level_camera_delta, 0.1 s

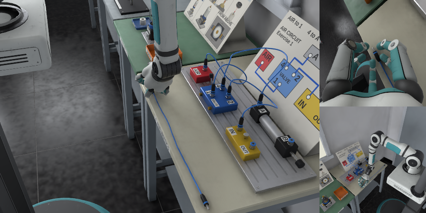R -25 734 1021, -20 73 65, 21 68 -70, 40, tips 0 -28 146, 27 -8 146, 16 23 146, -17 23 147, -26 -8 146. Base. Camera 771, 0 64 77, 100 0 0

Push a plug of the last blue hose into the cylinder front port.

R500509500500501500500t500500500i500500500m500500500r500500500l500500500
